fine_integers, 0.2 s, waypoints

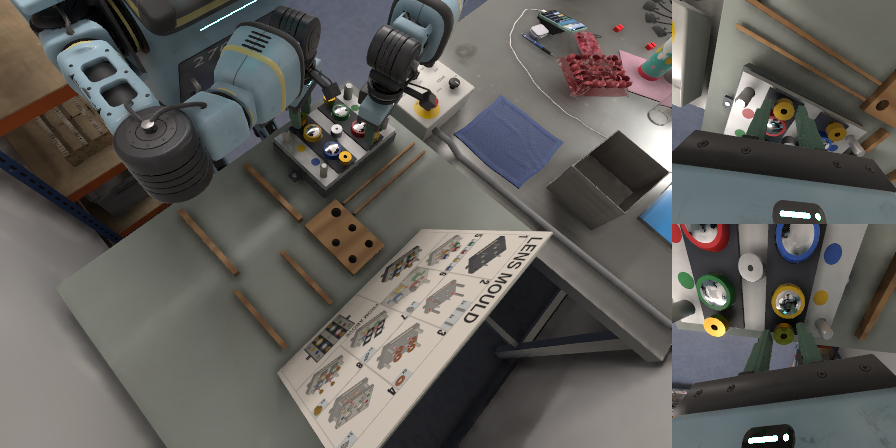R 314 18 83, 1 2 -100, 34 -94 -2, 34. L 455 109 83, 0 1 -100, 24 -97 -1, 34. Base. Camera 719 -326 712, -24 32 -92, 70 71 6
31363,1819,8292,-30723,-5392,-172,3442,45467,10860,8279,-31116,-3838,-40,3436,0,0,0

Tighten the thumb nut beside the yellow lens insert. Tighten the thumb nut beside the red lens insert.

31363,1818,8292,-28583,-12552,-261,3442,45471,10859,8279,-29309,-11122,-15,3435,1,11,1
